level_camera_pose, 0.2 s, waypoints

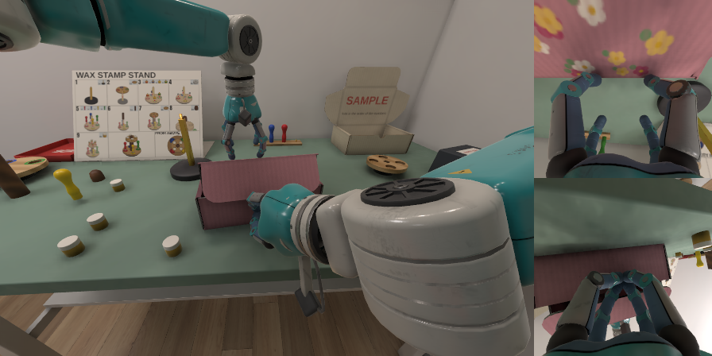R -9 194 225, -44 51 74, -69 -71 8, 2, tips 0 -7 122, 8 0 124, 0 8 123, -7 0 123. L -56 158 427, -1 99 15, -57 12 -82, 78, tips 0 45 123, 46 0 124, 0 -46 123, -46 0 123. Base. Head -3 30. Camera 1101, 0 50 87, 100 0 0
R498548306456551574431429508002t500500500i500500500m500500500r500500500 L486539357499599515443512418078t500500500i500500500m500500500r500500500 B500500500 E500500

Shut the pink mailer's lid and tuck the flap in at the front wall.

R498545308456551574430429508000t500503499i497500498m500496498r503500499 L486542357500599516444513418079t500501502r499500500
